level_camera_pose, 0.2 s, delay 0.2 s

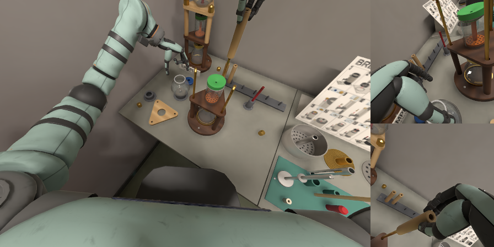R 134 145 342, 0 100 2, 75 -1 66, 14, tips 13 23 104, 20 51 105, 5 50 105. L -33 349 404, 10 94 -33, -96 0 -29, 48, tips 13 2 105, 13 -80 106, 5 -37 62. Base. Head 4 55. Camera 1321, -1 90 43, 100 1 0
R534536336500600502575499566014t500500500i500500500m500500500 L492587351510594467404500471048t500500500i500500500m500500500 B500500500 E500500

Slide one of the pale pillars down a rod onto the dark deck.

R533546336500600502575499566000t500509498i499495498m500494497
